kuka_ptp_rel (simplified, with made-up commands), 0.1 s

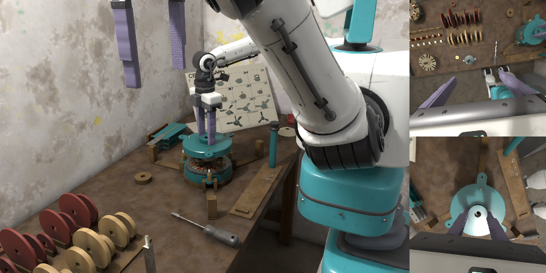R joints 102 36 -109 91 -80 79 -6, 506 -190 152, 0 0 -100, -85 53 0, 53. L joints -18 140 53 91 -40 107 -139, 363 251 492, 0 0 -100, 0 -100 0, 128. Torso joints 373. Base. Camera 18 726 626, 43 -80 -41, -89 -46 -3

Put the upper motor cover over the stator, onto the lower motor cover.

R: GRIP(40.4)
